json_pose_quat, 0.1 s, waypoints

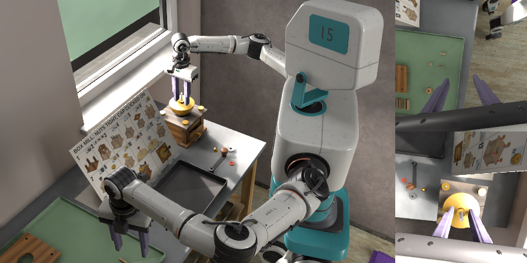R 543 -347 178, 0 0 -100, 94 -33 0, 39. L 470 400 227, 0 0 -100, -100 3 0, 64. Base. Camera 137 1009 1215, 18 -74 -65, -97 -24 0
{"right": {"position": [0.543, -0.347, 0.178], "rotation": [0.002, 0.815, 0.580, 0.001], "gripper": 0.039}, "left": {"position": [0.470, 0.400, 0.227], "rotation": [0.001, 0.697, -0.717, -0.001], "gripper": 0.064}, "base": [0.000, 0.000, 0.000]}

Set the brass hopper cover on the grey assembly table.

{"right": {"position": [0.543, -0.346, 0.179], "gripper": 0.000}}
